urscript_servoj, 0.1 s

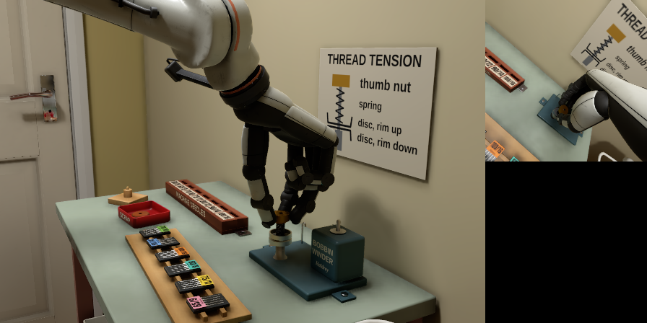R joints 30 28 80 20 59 -81, 705 -238 86, 1 0 -100, 95 31 1, 19, tips 21 45 177, 34 84 178, 9 85 178, -14 57 94, -30 56 84. Torso joints 392. Camera 434 -875 315, 31 93 -22, 95 -31 0
servoj([0.5219, 0.4830, 1.4026, 0.3448, 1.0328, -1.4211])
rq_move(220)
set_thumb([0.021, 0.045, 0.177])
set_index([0.034, 0.084, 0.178])
set_middle([0.009, 0.085, 0.178])
set_ring([-0.014, 0.057, 0.094])
set_little([-0.030, 0.056, 0.084])
set_torso([0.392])

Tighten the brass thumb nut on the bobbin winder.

servoj([0.5099, 0.4558, 1.4431, 0.3370, 0.9561, -1.3028])
rq_move(254)
set_thumb([0.024, 0.076, 0.166])
set_index([0.031, 0.066, 0.173])
set_middle([0.008, 0.072, 0.172])
set_ring([-0.014, 0.058, 0.090])
set_little([-0.030, 0.056, 0.081])
